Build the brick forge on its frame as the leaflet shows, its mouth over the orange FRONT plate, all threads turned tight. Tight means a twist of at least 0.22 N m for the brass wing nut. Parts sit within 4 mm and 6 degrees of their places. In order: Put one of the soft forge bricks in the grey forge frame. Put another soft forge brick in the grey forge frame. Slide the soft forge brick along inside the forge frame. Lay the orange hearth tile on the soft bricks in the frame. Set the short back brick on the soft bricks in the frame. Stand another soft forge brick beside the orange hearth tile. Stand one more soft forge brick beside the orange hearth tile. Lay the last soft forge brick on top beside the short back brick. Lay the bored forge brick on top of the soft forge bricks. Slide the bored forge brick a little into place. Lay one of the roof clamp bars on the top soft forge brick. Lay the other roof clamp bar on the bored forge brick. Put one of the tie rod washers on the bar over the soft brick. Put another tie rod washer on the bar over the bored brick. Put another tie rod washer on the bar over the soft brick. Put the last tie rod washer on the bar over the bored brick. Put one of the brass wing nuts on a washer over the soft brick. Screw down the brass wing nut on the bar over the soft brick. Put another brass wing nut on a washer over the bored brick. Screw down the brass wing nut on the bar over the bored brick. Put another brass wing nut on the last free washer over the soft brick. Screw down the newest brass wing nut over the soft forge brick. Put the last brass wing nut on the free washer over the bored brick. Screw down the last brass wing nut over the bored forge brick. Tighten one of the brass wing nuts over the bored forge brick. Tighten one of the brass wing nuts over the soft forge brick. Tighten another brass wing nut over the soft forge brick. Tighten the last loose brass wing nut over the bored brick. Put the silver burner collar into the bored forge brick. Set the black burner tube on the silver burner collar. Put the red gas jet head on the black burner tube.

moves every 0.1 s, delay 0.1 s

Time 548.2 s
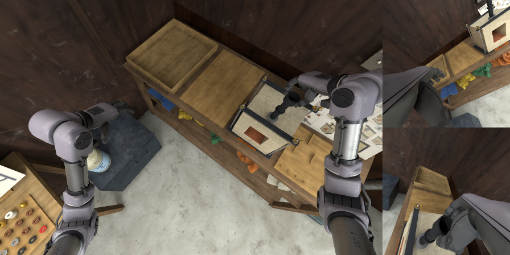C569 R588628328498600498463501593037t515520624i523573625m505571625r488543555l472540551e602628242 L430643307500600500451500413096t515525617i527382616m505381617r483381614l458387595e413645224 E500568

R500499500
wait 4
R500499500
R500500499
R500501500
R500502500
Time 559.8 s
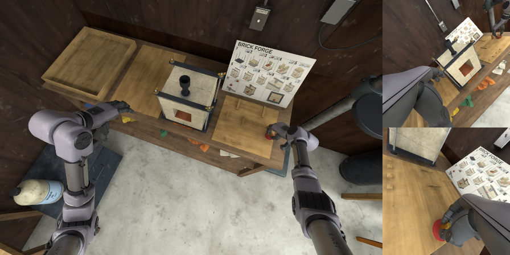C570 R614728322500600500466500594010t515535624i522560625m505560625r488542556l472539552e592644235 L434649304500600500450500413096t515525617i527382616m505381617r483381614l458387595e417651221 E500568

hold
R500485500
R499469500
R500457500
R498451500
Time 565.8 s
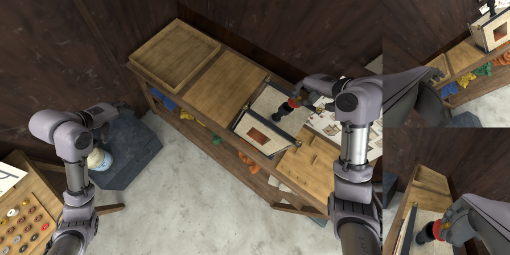C569 R593629327500600500465500594010t515535624i522560625m505559625r488542556l472539551e607626238 L430643307500600500451500413096t515525617i527382616m505381617r483381614l458387595e413645224 E500568

R492506495
R493506496
R497503499
hold
R500501500
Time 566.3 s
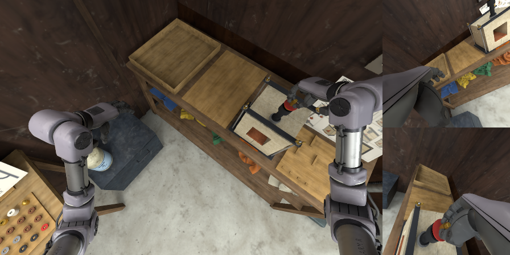C569 R590631326500600500465500594010t516534624i522560625m505559625r488543556l472540551e605628237 L430643307500600500451500413096t515525617i527382616m505381617r483381614l458387595e413645224 E500568

hold
hold
R500499500
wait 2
R499500500
R499501500
R499502500
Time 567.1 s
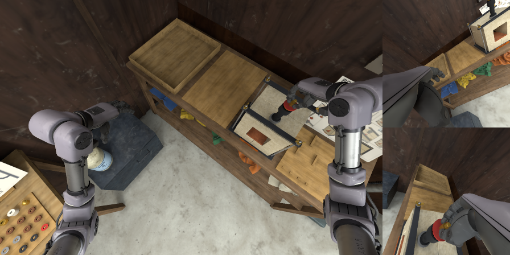C569 R590632326500600500465500594010t516534624i522560625m505559625r488543556l472540551e605628236 L430643307500600500451500413096t515525617i527382616m505381617r483381614l458387595e413645224 E500568

R500502500
R500503500
R500503500
hold
hold
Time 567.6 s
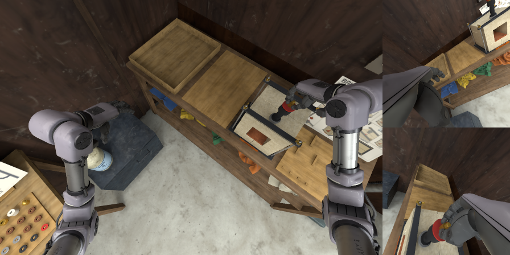C569 R590634326500600500465500594010t516534624i522560625m505559625r488543556l472540551e605629236 L430643307500600500451500413096t515525617i527382616m505381617r483381614l458387595e413645224 E500568

hold
R500502500
R500504500
R500504500
hold
hold
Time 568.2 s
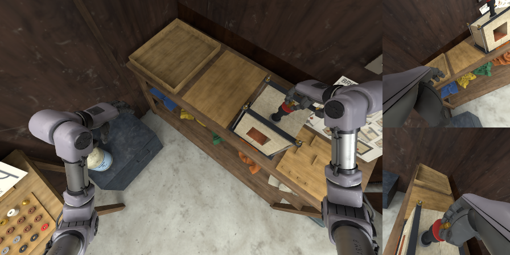C569 R590635326500600500465500594010t516534624i522560625m505559625r488543556l472540551e604630235 L430643307500600500451500413096t515525617i527382616m505381617r483381614l458387595e413645224 E500568

R500499500
R500500500t500507498i500495499m500496499
Rt500502500i500498500m500499500
Rt500499500i500501500m500501500
hold
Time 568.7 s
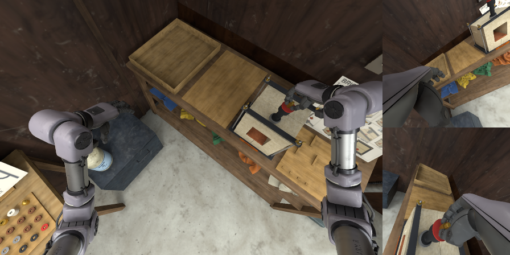C569 R590635326500600500465500594010t515534624i522560625m505559625r488543556l472540551e604630235 L430643307500600500451500413096t515525617i527382616m505381617r483381614l458387595e413645224 E500568

Ri500501500m500501500
R500499500t500499500i500501500m500501500
R501496500t500497500i500503500m500503500
R504486502500502500500t500492500i501507500m500508500r500499503l500499502
R508477503500505500500i501507500m500508500r500498506l500499504
R517480507500511500500r500497507l500499504
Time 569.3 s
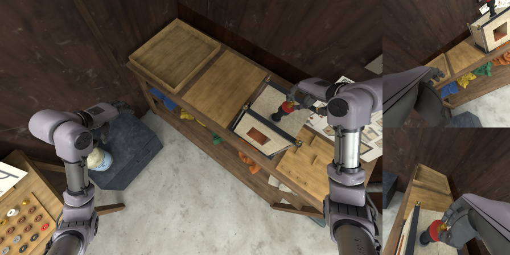C569 R591631326500600500467500594023t515528624i522566625m505566625r488543557l472540552e605629236 L430643307500600500451500413096t515525617i527382616m505381617r483381614l458387595e413645224 E500568

R526490510500516500500r500498506l500499505
R529497511500517500500i500501500r500499504l500499504
R529498510500517500500r500500503l500499504
R528499507500518499500l500499502
R526499503500518499500
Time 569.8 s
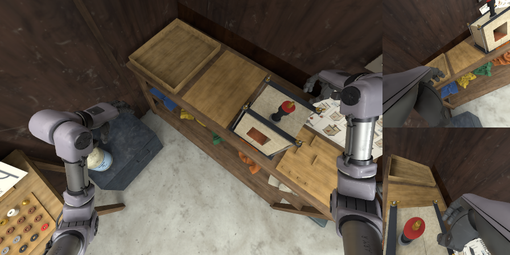C569 R605626332499600500496500600030t515525624i522569625m505570625r489540565l473538559e608624240 L430643307500600500451500413096t515525617i527382616m505381617r483381614l458387595e413645224 E500568

R523499499500518500500
R522499495500518499500
R519499489500517499500
R517499484500517500500
R515499480500517500500
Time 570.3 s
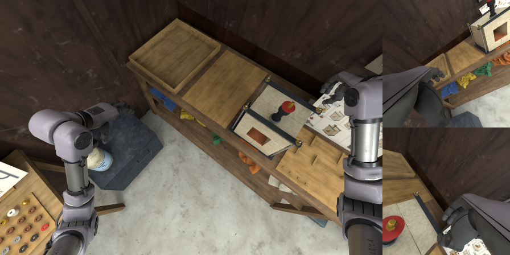C569 R617626329500600500529500596030t515525624i522569625m505570625r489540566l473538559e611623238 L430643307500600500451500413096t515525617i527382616m505381617r483381614l458387595e413645224 E500568

R513499477500518500500
R512499476500517500500
R511499476499516500500
R509499480499514500500
R506499486500510500500
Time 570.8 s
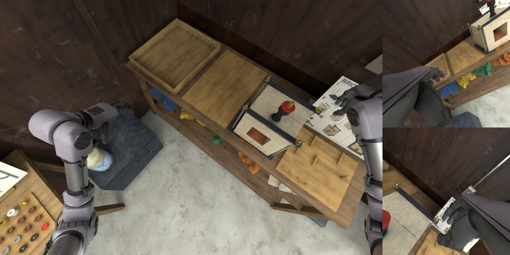C569 R624625316500600500558500581030t515525624i522569625m505570625r489540566l473538559e621617225 L430643307500600500451500413096t515525617i527382616m505381617r483381614l458387595e413645224 E500568

R503500493500505500500
R501500498
hold
hold
hold
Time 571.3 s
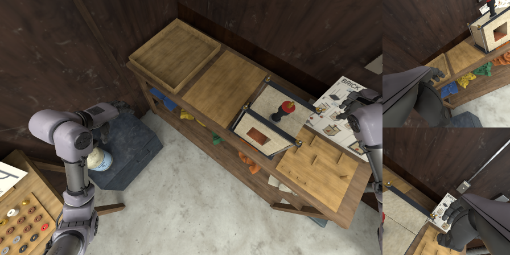C569 R625625314500600500563500577030t515525624i522569625m505570625r489540566l473538559e625613221 L430643307500600500451500413096t515525617i527382616m505381617r483381614l458387595e413645224 E500568

hold
hold
hold
hold
hold
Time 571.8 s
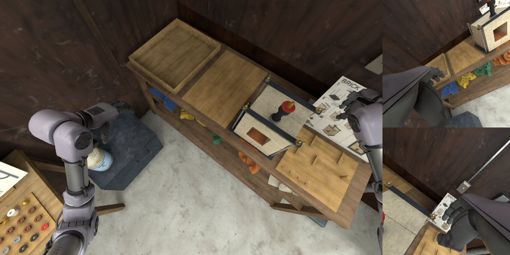C569 R625625314500600500563500577030t515525624i522569625m505570625r489540566l473538559e625613221 L430643307500600500451500413096t515525617i527382616m505381617r483381614l458387595e413645224 E500568

done
